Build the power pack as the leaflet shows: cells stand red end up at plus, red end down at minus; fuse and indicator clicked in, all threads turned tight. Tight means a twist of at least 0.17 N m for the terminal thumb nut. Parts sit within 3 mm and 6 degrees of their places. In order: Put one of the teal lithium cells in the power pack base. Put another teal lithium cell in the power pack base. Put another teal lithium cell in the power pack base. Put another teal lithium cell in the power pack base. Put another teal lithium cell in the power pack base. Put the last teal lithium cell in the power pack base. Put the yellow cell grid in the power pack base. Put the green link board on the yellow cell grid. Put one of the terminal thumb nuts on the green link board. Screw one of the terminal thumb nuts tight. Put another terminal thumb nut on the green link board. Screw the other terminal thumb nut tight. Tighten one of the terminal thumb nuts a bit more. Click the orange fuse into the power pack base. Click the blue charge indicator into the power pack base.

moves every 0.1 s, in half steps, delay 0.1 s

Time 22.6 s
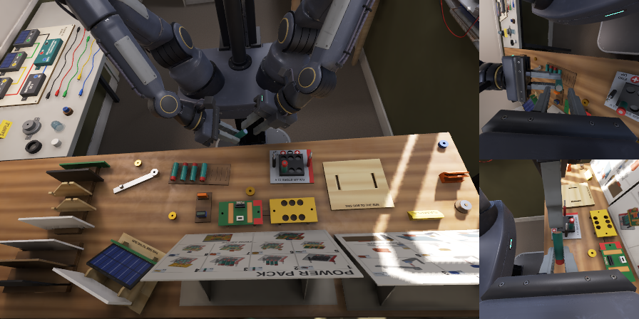C560 R479664361571571500500500400017e406560395 L487654361430571500571570500034e561558407

L478518504
L474522501
L477520501
L483514503500500500466
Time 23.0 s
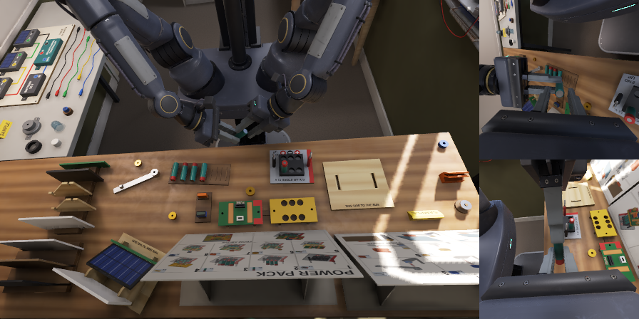C560 R479664361570571500500500400017e406560395 L483659361430571500571570500034e560560402

hold
L499502502
hold
hold
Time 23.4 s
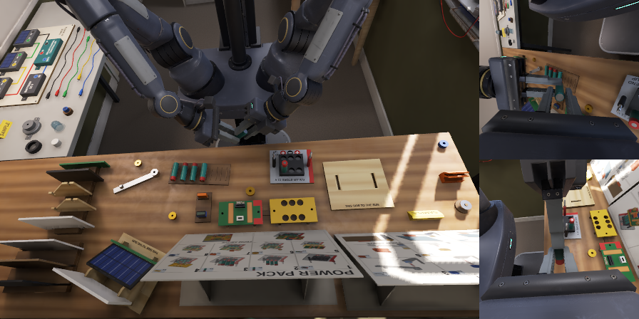C560 R479664361570571500500500400017e406560395 L481660361430571500571570500018e560561399

hold
R500500503498500499511
hold
R500500503500500500500
